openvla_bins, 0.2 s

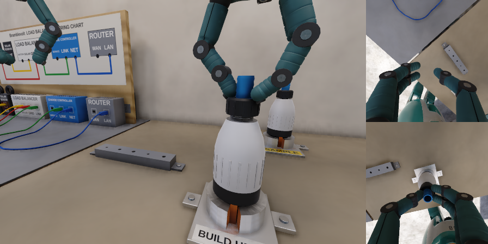R 65 -38 173, 1 97 25, 85 12 -50, 14, tips 0 -14 143, 12 16 145, -12 17 145. L -264 -111 262, 1 97 24, 89 -12 44, 26, tips 0 22 145, 12 -21 147, -12 -21 147. Base. Head 6 14. Camera 1017, 0 -97 -25

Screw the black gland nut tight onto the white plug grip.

128 128 129 128 156 135 1 128 129 128 128 127 128 128 127 128 128 128 128 128 128 128 53 128 128 128 128 128 128 128 128 128 128 128 128 128 128
